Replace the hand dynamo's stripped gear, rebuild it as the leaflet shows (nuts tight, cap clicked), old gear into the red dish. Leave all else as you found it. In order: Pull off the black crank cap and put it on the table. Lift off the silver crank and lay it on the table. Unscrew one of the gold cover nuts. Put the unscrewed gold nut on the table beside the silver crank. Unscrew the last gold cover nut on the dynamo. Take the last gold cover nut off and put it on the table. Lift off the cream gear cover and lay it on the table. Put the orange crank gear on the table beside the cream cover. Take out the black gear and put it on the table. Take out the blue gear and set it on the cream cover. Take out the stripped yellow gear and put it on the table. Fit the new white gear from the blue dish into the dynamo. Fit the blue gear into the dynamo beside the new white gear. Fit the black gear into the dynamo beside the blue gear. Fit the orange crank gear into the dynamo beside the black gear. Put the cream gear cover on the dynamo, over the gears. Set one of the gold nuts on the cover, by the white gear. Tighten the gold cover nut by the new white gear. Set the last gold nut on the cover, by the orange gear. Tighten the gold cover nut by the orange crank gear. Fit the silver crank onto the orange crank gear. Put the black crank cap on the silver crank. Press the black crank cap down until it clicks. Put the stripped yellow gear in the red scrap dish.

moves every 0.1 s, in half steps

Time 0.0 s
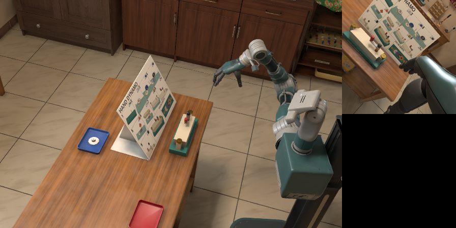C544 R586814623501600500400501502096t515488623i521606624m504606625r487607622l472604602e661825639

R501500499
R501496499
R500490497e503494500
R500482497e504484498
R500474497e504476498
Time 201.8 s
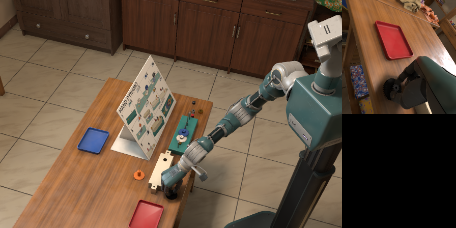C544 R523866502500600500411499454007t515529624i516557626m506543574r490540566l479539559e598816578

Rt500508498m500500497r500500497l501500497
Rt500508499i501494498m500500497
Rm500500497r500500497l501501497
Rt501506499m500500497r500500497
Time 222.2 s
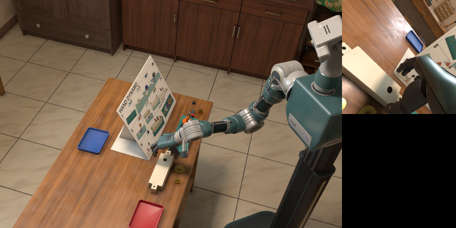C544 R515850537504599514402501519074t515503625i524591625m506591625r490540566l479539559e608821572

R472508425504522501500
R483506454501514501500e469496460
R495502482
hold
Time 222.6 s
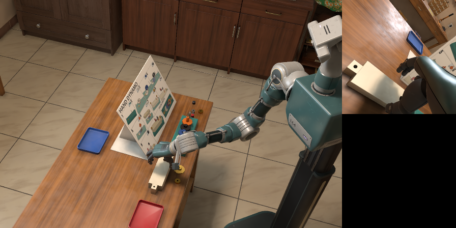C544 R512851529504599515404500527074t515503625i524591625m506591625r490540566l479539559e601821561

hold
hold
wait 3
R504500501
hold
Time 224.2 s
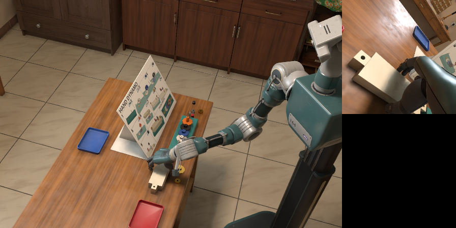C544 R513863529505599515404500527074t515503625i524591625m506591625r490540566l479539559e604822561

R503514500
hold
hold
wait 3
R501496499
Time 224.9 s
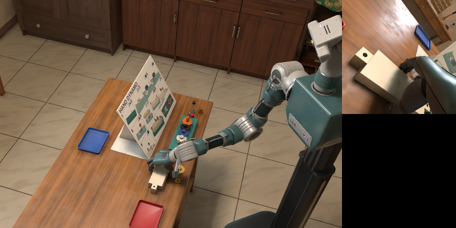C544 R513865529504599515404500527074t515503625i524591625m506591625r490540566l479539559e604822561

hold
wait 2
Rt500501500i500497500m500497500
Rt500507500i500491500m500491500
Rt500510500i500488500m500488500
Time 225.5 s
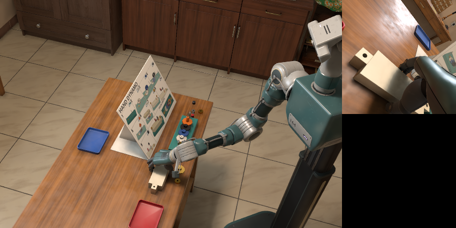C544 R513865529504599515404500527064t515506625i524585625m506586625r490540566l479539559e604822561

Rt500510500i500494500m500490500
Rt500508500i500501500m500495500
Rt500502500i500498500m500499500
Rt501510499i499493499m500495498r500500498l500501498
Rt501517498i499489499m500490498r500500497l500500497
Rt501519498m500490498
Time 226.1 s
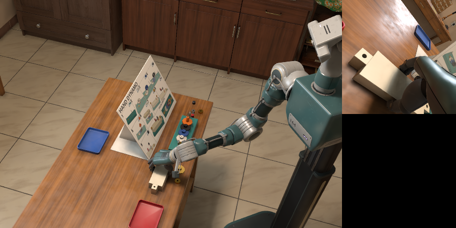C544 R513865529504599515404500527056t515510625i523581625m506581625r490540565l479539558e604822561

Rt501521497i499489499m500488498r500500497l501501498
R503492500r500500497l501501498
R503472500l501501498
R503448506r500500497l500500498
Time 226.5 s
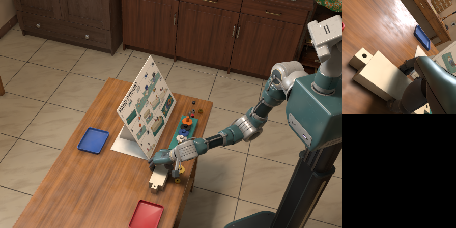C544 R513864529505599515404500527055t515510625i523580625m506580625r490540561l479540555e604822561

R509428525
R519418545i500489499r500501497l500500498
R523416557e503494547
R527422565e503492552
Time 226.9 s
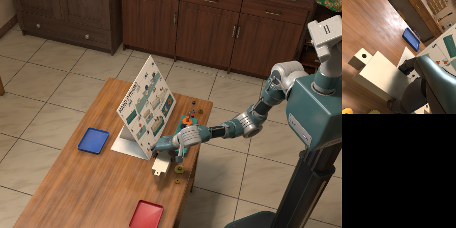C544 R515847538504599515404500527055t515510624i524580625m506580625r490541558l479540553e605821567

R530438577t500521497i499490499r500501498l500501499e515490557
R533454585e528490561
R535466592500502500500e538486565
R536474596r499502499l500501499
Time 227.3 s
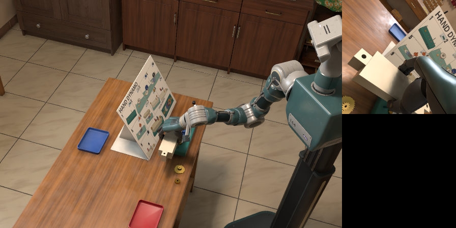C544 R522837555504599515404500527055t515510624i524580625m507580625r490542556l478541552e611819580

R536476596
R535478595
R536482593
R535490589
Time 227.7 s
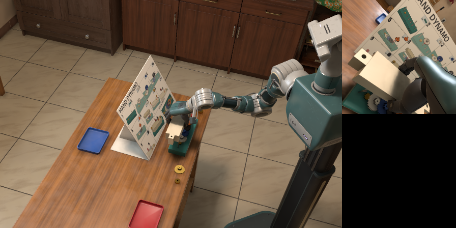C544 R529833576504599515404500528055t515510624i524580625m507580625r489543556l478542551e621815592

R530498574
R522502556
R511500529
Rt502522498
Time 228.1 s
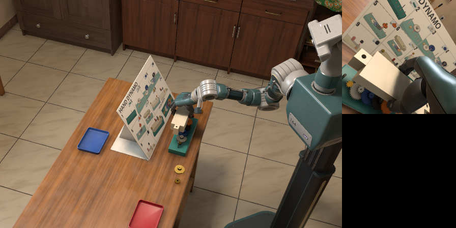C544 R534833588504599515404500528055t515510624i524580625m507580625r489543556l478542551e630812597

hold
hold
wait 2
R501500499
hold
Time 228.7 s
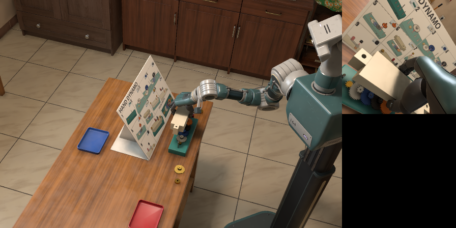C544 R533833588504599515404500528055t515510625i524580625m507580625r489543556l478542551e629812597

R503500497
hold
hold
R504500498
R511508497
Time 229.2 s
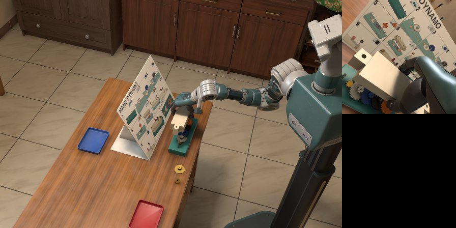C544 R534833588504599515404500528055t515510625i524580625m507580625r489543556l478542551e630812597

R521514492
R522520491
R519524491
R513526495
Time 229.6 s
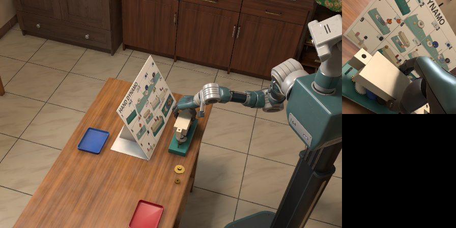C544 R537837587504599515404500528055t515510625i524580625m507580625r489543556l478542551e635812596

R506528497
R501524499
R501516499
R501506499
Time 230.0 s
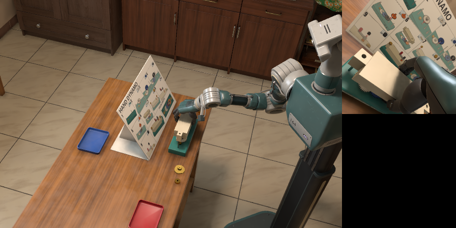C544 R538843587504599515404500528055t515510625i524580625m507580625r489543556l478542551e637813594

R501502499
hold
hold
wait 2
R500500497
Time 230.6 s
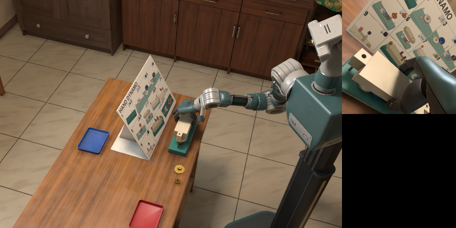C544 R538843587504599515404500528055t515510625i524580625m507580625r489543556l478542551e637813594

R500504497
R501508499
R501510499
R501512499
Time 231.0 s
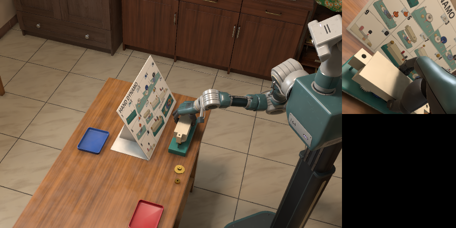C544 R538845587504599515404500528055t515510625i524580625m507580625r489543556l478542551e637813594

R501510499
R503510497
R501510499
R501510499
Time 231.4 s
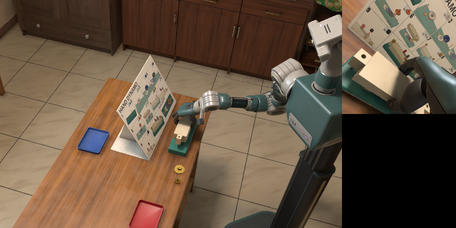C544 R538847587504599515404500528055t515510625i524580625m507580625r489543556l478542551e638813593

R501512499
R501510499e500498506
R501510499
R501510499
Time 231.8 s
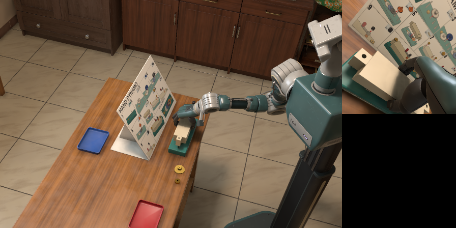C544 R538850587504599515404500528055t515510625i524580625m507580625r489543556l478542551e638813593

R501510499
R501510499
R501510499
R501510499
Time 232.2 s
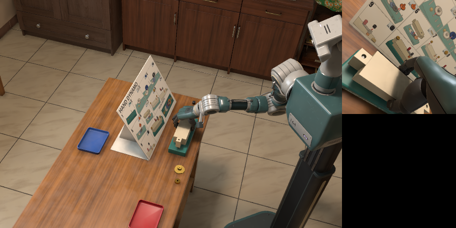C544 R538853587504599515404500528055t515510625i524580625m507580625r489543556l478542551e639813592

R501510499
R501510499
R501510499
R501510499
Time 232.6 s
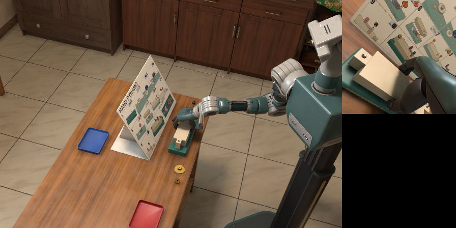C544 R538855587504599515404500528055t515510625i524580625m507580625r489543556l478542551e639814592

R501510499
R501510499
R501508499
hold
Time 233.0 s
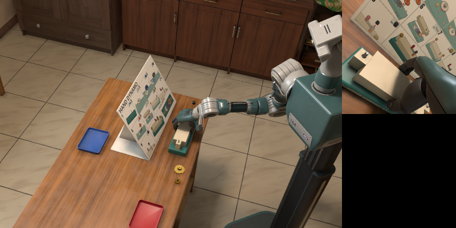C544 R538857587504599515404500528055t515510625i524580625m507580625r489543556l478542551e640814591

hold
Rt501513499i500494500m499493499
R501500499501502499500t500502500i500499500m500499500
R501500499501500499500t500499500i500501500m500501500
R501500499500498500500t500499500i500501500m500501500
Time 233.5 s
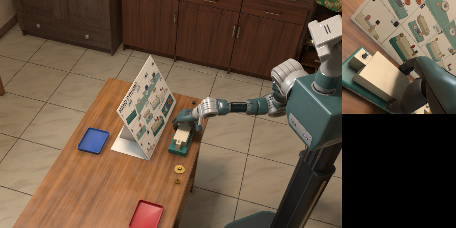C544 R538857587505599515404500528058t515508625i524581625m506581625r489543556l478542551e639814591

Rt500499500i500502500m500502500
R501494499500502500500t500498500i500503500m500503500
R501476499t500494500i500508500m500508500r500498502l500499502
R501452496500498500500t500496500r500499504l500499503
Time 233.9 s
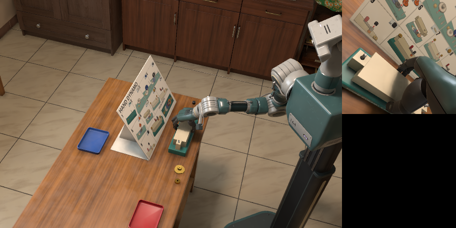C544 R538855587505599515404501529064t515506625i524585626m506585625r490543556l478542551e639814591

R500428489500488500500t500498500i500504500r500498507l501498506
R500416476501474499500m500501500l501499503
R497434448503444497500r500500504l501498503
R494462418503414494500r500500502l501499503
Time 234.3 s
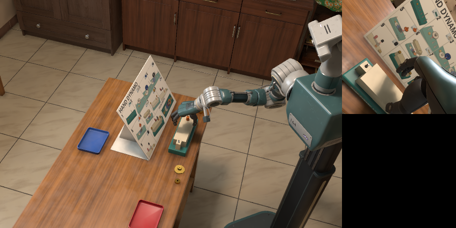C544 R537840581502599517400501508071t515504625i524589626m506589625r490541563l478540556e636810599

R493484404501400493500r500500502
R492494403500396492500r500500502
R492504403500394492500l500500501
R489512403498394490500r500499501
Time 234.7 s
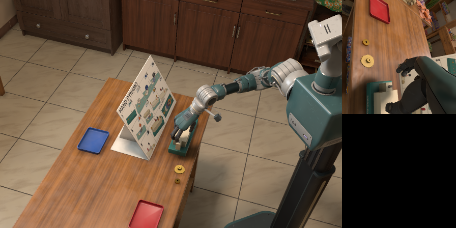C544 R535839559494598516428507431071t515504625i524589626m506589625r490541565l479539559e622797615

R491522404497396489500e382448524
R488530407494396489500e382474489
R487538409492398488500e389508455
R488544410492398488500e394532423
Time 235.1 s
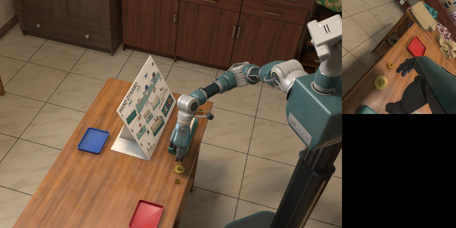C544 R532846540494599508494508400071t515504625i524589626m506589625r490540566l478539559e598791614

R489546408492400488500e400542399
R489542411492404488500e405538385
R493534425495418490500
R495524444495438493500
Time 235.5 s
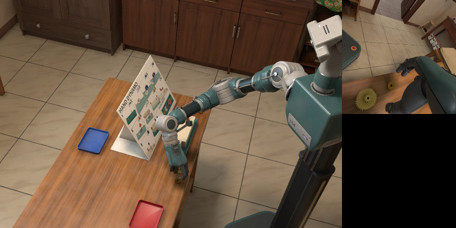C544 R530854522499600501556501417071t515504625i524589626m506589625r490540566l478539559e578799592

R499512469497466497500
hold
hold
hold
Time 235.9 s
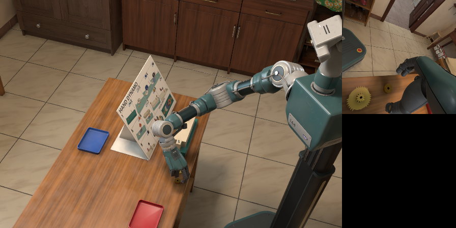C544 R530855520500600499564500423071t515504625i524589626m506589625r490540566l478539559e575799586

hold
R501500499
R503510497t500504500i500495500m500494500
R504528496t500510500i500489500m500489500
R504540496t500510500i500489500m500488500
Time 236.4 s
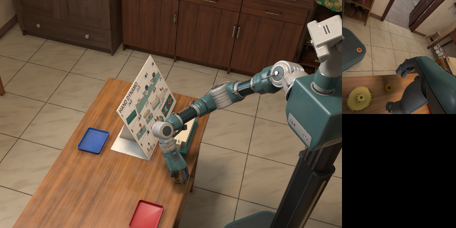C544 R530858519500600499563500423062t515508625i524584626m506584626r490540566l478539559e575800586

R504544496t500510500i500488500m500488500
R504538496t500509500i500489500m500493500
R504530498503500500500t500510500i500494500m500494500
R503518500t500500499m500498499
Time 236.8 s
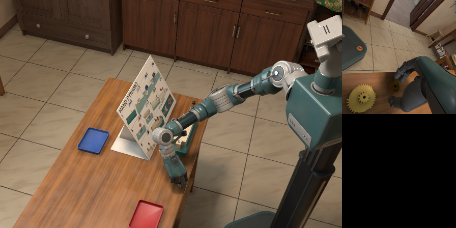C544 R530866519500600500563500423037t515520625i524570626m506572626r490540566l478539559e576802583

Rt500507499i499495499m500493499r500500499l501500499
R501500499t500503500i499499500m500498500r500500501l501500500
Rt500508499i499496499m500498499r500500499
Rt499500500i500501500m500502500r500500501l500500501
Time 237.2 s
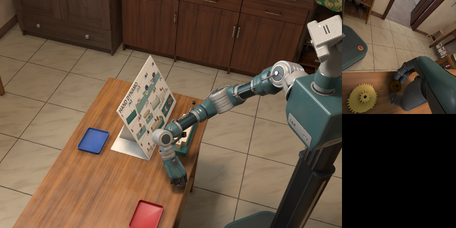C544 R530867519500600501563500423028t515525624i523568625m506568625r490540566l479539559e575802582

Rt500504500i500496500m500496500
Rm500497501
Rt500504500i500496500m500496500
Rt500504500i500495500m500495500
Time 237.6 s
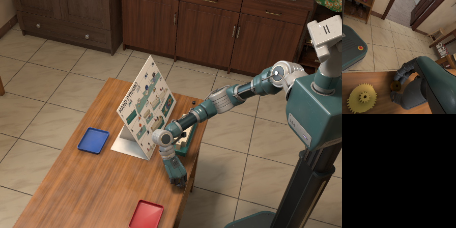C544 R530867519500600501563500423022t515528624i523565625m506565625r490540566l479539560e575802582

Rt500501500i500499500m500499500
Rt501506498i500498499m500498499r500500498l500501498
Rt501508498i500498499r500500497l501500497
Rt501509498i499495499m500497499l501501497
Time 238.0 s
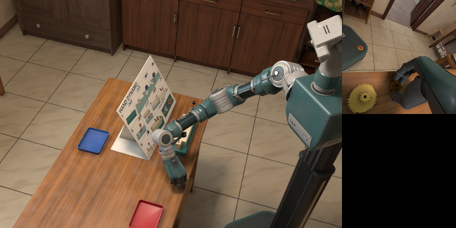C544 R530867519500600501563500423019t515530624i524564625m506563625r490540565l478539559e575802582

Rt501507499r500500497l501501497
Rt501506499r500500497
R503486500l500500498
R503464500r500500497l500500498
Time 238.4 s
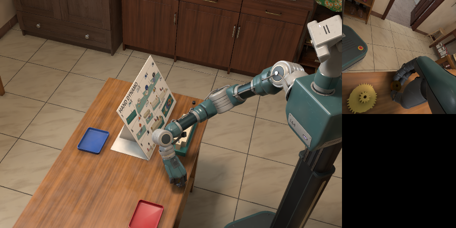C544 R530866519500600501563500423019t515530624i523564626m506563625r490540561l479540555e575802582

R504448520
R503446552r500501497l500501498
R505450580
R505452589
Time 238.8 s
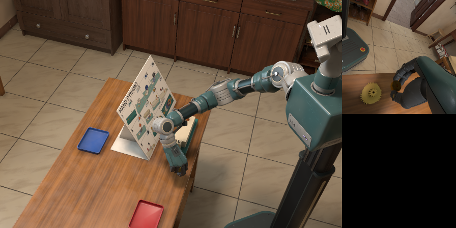C544 R530857526500600501563501423019t515530624i523564626m506563625r490541559l478541553e577798592

R505454592499498499500t501509498i499494498m500497499r500501498l500501498
R505454592t501510497m500496499
R505454592i499493498r500501499
R505456589r500502499
